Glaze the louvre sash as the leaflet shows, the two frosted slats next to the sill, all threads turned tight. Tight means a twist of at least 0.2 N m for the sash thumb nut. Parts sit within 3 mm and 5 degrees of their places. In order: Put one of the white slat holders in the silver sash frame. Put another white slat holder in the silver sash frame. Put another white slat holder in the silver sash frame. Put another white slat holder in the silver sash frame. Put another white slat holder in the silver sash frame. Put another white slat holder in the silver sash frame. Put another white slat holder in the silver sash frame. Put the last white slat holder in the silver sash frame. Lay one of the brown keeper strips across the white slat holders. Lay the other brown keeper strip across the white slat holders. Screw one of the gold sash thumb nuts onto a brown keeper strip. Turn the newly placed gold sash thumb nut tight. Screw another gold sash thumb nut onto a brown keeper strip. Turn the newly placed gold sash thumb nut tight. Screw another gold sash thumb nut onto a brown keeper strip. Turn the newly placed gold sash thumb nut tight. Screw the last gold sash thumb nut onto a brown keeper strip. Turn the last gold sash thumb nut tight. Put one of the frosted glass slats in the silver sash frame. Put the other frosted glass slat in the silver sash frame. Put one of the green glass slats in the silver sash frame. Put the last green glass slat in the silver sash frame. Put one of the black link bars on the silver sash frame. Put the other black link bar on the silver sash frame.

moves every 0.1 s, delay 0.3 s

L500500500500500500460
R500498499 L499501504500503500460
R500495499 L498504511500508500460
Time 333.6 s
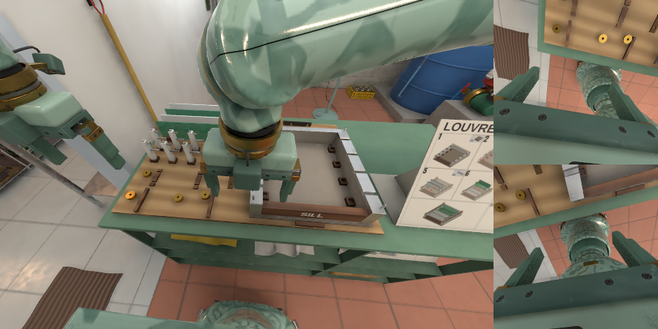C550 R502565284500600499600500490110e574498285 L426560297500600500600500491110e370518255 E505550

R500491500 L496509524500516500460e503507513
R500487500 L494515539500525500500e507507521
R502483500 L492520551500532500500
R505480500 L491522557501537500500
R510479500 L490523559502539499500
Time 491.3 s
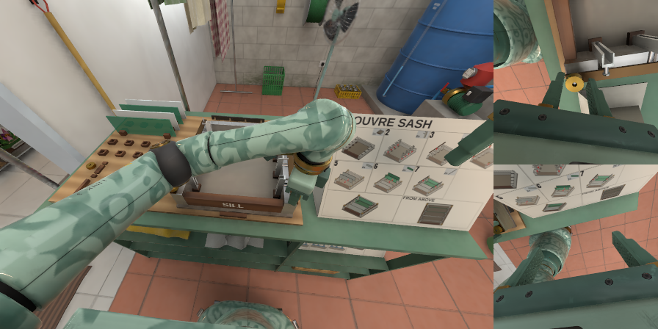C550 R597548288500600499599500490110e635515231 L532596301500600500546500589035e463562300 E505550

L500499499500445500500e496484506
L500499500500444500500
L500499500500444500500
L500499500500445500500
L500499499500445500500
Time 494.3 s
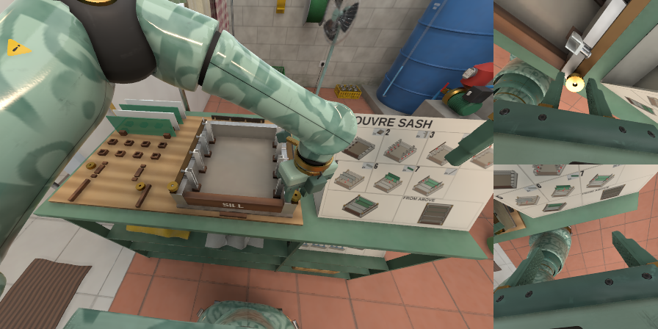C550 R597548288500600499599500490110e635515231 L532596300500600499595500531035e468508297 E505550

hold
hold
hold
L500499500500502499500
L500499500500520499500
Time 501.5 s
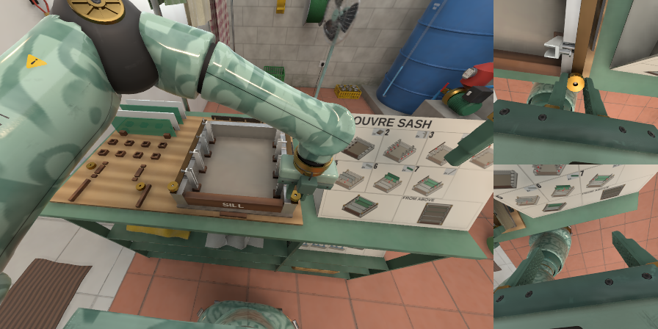C550 R597548289500600499599500490110e635515231 L532596300501600500599499483024e466512299 E505550

L500499500500516500500
L500499500500538500500
L500499500500552500500
L500499499500556500500
L500499500500557500500
L500499500500557500500
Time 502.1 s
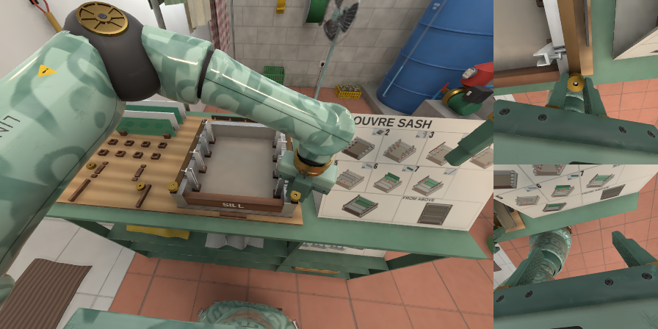C550 R597548289500600499599500490110e635515231 L532596300500600499585500447024e465516301 E505550

L499499500500557500500
L499499500500557500500
L499500500500557500500
L499500500500557500500
L499500500500557500500
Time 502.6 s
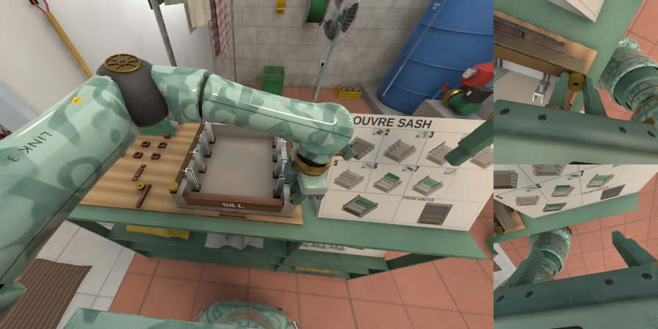C550 R597548289500600499599500490110e635515231 L532596300499600500482500402024e461530304 E505550

L499500500500557500500
L500500500500557500500
L500500500500557500500
L500500500500557500500
L500500500500557499500e500523498
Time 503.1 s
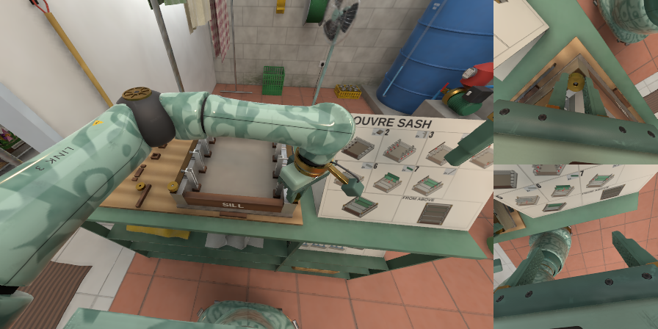C550 R597548289500600499599500490110e635515231 L532596300499600500408499460024e461539305 E505550

L500500500500557499500
L500500500500556499500
L500500500500557499500
L500500500500557499500e503522494
L500500500500557499500
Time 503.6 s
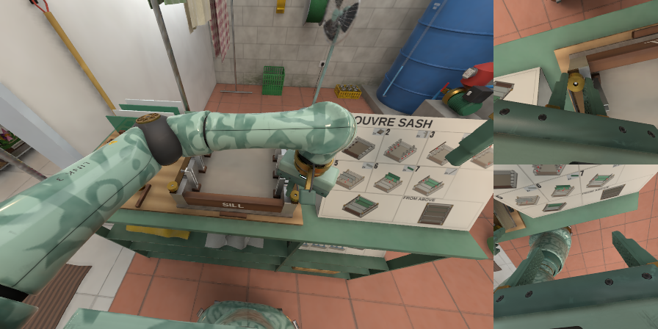C550 R597548288500600499599500490110e635515231 L532596300500600501429499570024e461551303 E505550

L500500500500557499500
L500500500500542499500
L500500500500518500500
L500500500500504500500e501505498
hold
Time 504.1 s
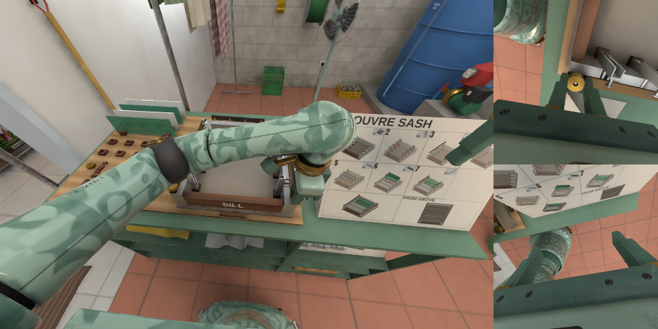C550 R597548288500600499599500490110e635515231 L532596300500600500515500599024e463560301 E505550

hold
L500500500500500500500
hold
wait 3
L500500500500499500511
hold
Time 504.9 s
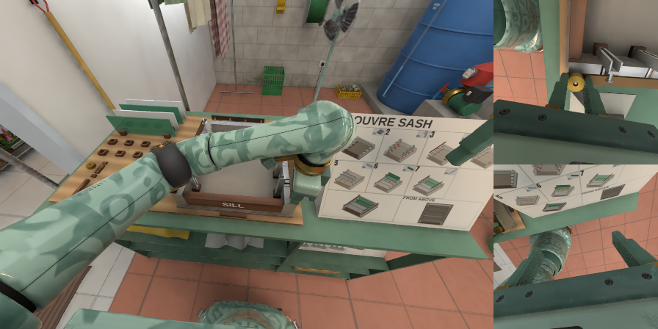C550 R597548288500600499599500490110e635515231 L532596300501600500524500597024e463562300 E505550

hold
L500499498500500500500
L500499498500489500500
L500499499500466500500
L500500500500449500500
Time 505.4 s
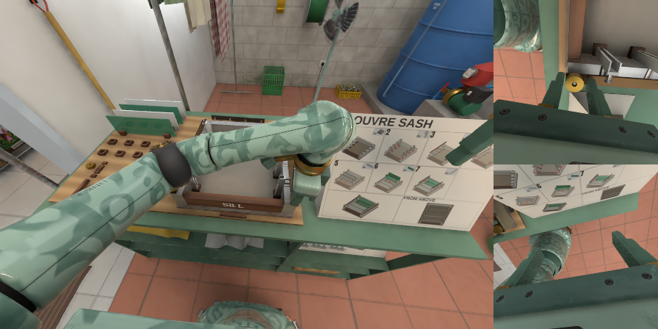C550 R597548288500600499599500490110e635515231 L532596301501600500524500597035e463562300 E505550

L500499500500443500500e496483506
L499499499500442500500
L499499499500443500500
L500499500500442500500
L500499500500442500500e499481503
